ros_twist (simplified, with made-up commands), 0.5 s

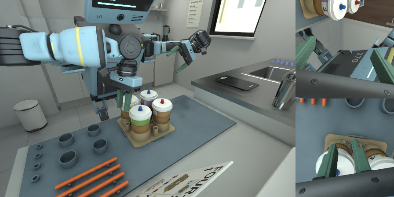R 488 -151 183, 2 -19 -98, -95 -31 4, 26. L 381 206 276, -16 -83 -54, -23 -50 84, 97. Base. Camera 883 -322 446, -71 51 -48, 58 82 1

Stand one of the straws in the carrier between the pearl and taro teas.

right_twist: {linear: {x: 0.113, y: -0.102, z: -0.154}, angular: {x: -0.34, y: -0.10, z: -0.56}}
right_gripper: {position: 0.026}
left_twist: {linear: {x: 0.000, y: 0.000, z: 0.000}, angular: {x: 0.00, y: 0.00, z: 0.00}}
left_gripper: {position: 0.097}
cmd_vel: {linear: {x: 0.000, y: 0.000}, angular: {z: 0.000}}
